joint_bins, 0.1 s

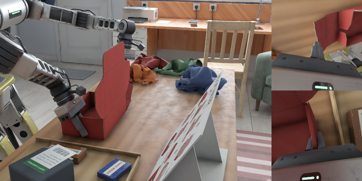R joints 81 52 -124 126 27 -69 112, 389 -227 26, 48 -12 -87, -26 -97 -1, 9. L joints 70 35 -74 81 88 -87 3, 486 145 109, -12 -23 -97, -63 -73 26, 0. Torso joints 418. Base. Camera 579 -1168 534, -2 93 -35, 100 2 1

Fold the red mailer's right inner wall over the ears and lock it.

127 128 128 128 127 127 129 0 126 130 130 128 128 131 139 1 128 128 128 128
